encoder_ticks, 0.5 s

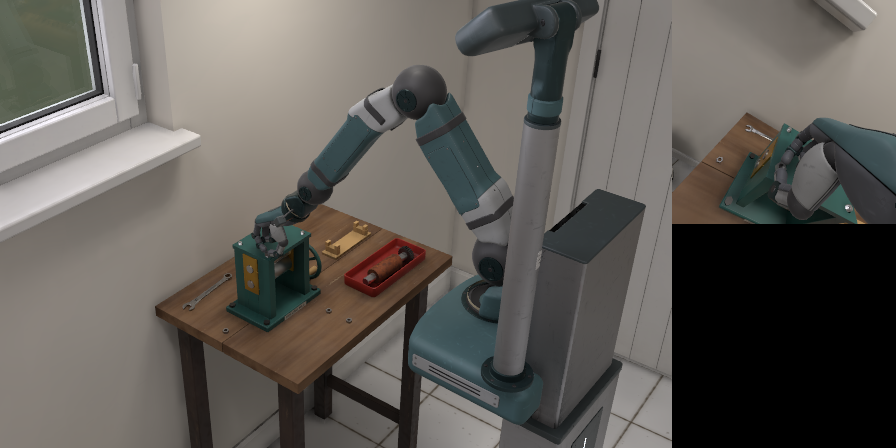R joints -5 29 116 -2 14, 606 70 186, 1 15 -99, 99 -11 -1, 2, tips 17 34 106, 18 58 107, 6 44 63. Torso joints 658. Base. Camera -555 1240 1266, 54 -66 -52, -77 -64 0
1993,2379,3366,2024,2212,2,17,34,106,18,58,107,6,44,63,658,0,0,2048

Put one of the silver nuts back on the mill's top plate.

1993,2380,3365,2028,2225,8,17,29,107,17,62,107,6,44,62,658,0,0,2048
